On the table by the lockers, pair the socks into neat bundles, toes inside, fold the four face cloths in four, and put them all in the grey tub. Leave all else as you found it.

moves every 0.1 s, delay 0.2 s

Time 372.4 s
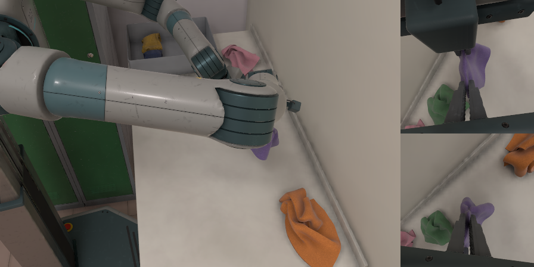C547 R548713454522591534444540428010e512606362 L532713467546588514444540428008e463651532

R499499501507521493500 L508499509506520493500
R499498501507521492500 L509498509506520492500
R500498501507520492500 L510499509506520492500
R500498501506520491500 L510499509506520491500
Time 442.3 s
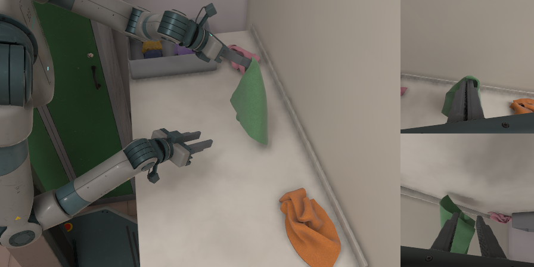C547 R500723453562547562429500571040e383708373 L534674483580558516534479408002e445672539

hold
hold
hold
hold
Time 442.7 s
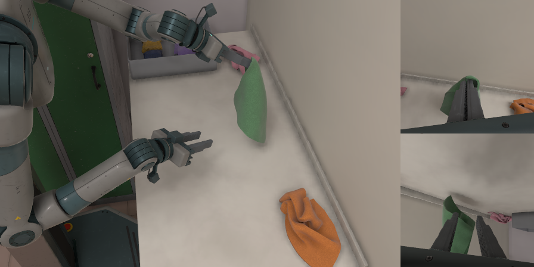C547 R500723453562547562429500571040e383708373 L534674483580558516534479408002e445672539

hold
hold
hold
hold
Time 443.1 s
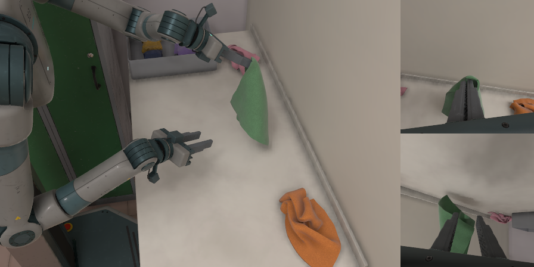C547 R500723453562547562429500571040e383708373 L534674483580558516534479408002e445672539

hold
hold
hold
hold
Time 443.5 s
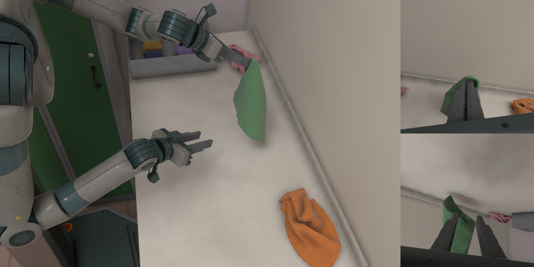C547 R500723453562547562429500571040e383708373 L534674483580558516534479408002e445672539

hold
hold
hold
hold
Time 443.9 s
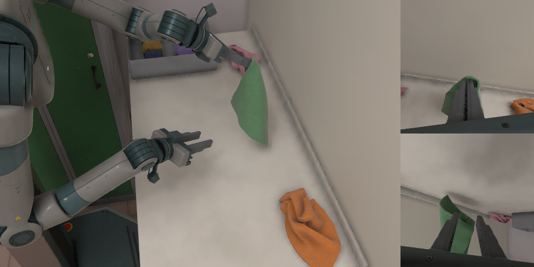C547 R500723453562547562429500571040e383708373 L534674483580558516534479408002e445672539

hold
hold
hold
hold
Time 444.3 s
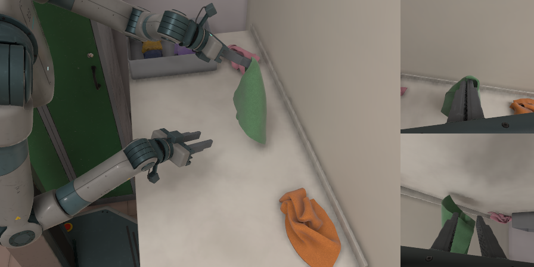C547 R500723453562547562429500571040e383708373 L534674483580558516534479408002e445672539

hold
hold
hold
hold
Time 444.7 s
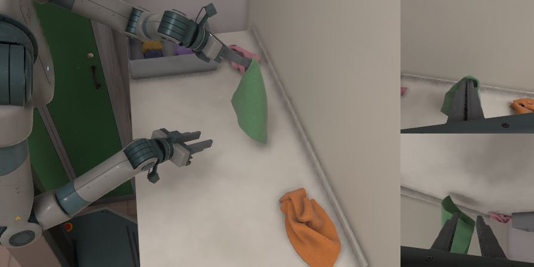C547 R500723453562547562429500571040e383708373 L534674483580558516534479408002e445672539

hold
hold
hold
hold
